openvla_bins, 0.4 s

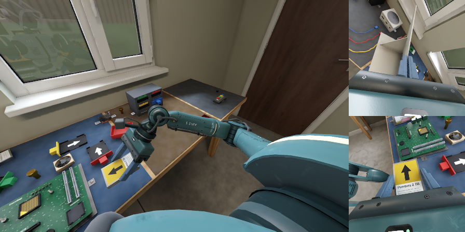R -176 165 375, -59 81 2, -63 -48 61, 69. L -582 113 -103, -57 20 80, 19 -91 36, 2. Base. Head -28 38. Camera 463, 0 -79 -62

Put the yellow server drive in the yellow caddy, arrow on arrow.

128 125 126 128 128 128 139 128 128 128 128 128 128 1 128 128 128 128 128
